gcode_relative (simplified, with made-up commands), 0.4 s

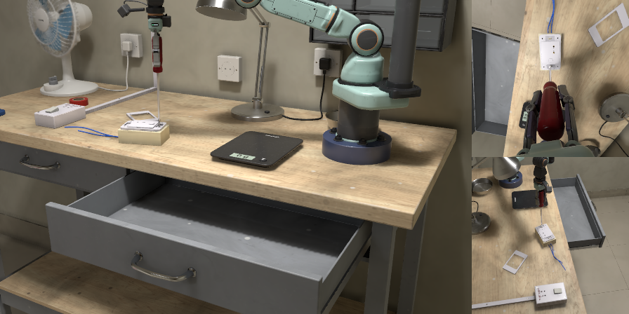R 455 -239 377, 1 -1 -100, -24 -97 1, 27. Camera 658 1141 617, -27 -90 -35, -96 29 0

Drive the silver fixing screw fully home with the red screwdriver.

G91 G1 X0.6 Y-0.4 Z1.1 A-0.5 B0.5 C46.6 S0.0
